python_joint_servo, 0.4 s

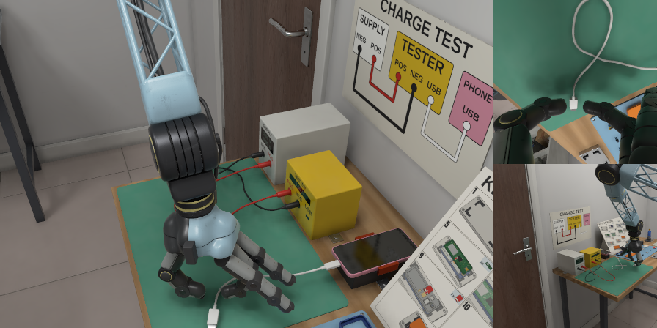R joints -42 60 -56 132 -87 -36 118, 541 -95 36, 9 -17 -98, 92 -36 14, 26, tips 0 -26 158, 30 122 159, 0 23 160, -30 124 157. Torso joints 563. Camera 480 -601 692, 18 78 -60, 97 -22 0
arm.servo_j([-0.733, 1.054, -0.973, 2.309, -1.523, -0.623, 2.058])
arm.gripper.move(0.026)
arm.move_thumb(0.000, -0.026, 0.158)
arm.move_index(0.030, 0.122, 0.159)
arm.move_middle(0.000, 0.023, 0.160)
arm.move_ring(-0.030, 0.124, 0.157)
torso.move(0.563)

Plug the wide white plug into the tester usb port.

arm.servo_j([-0.643, 1.044, -0.936, 2.315, -1.415, -0.705, 1.847])
arm.move_index(0.030, 0.125, 0.157)
arm.move_middle(0.000, 0.024, 0.160)
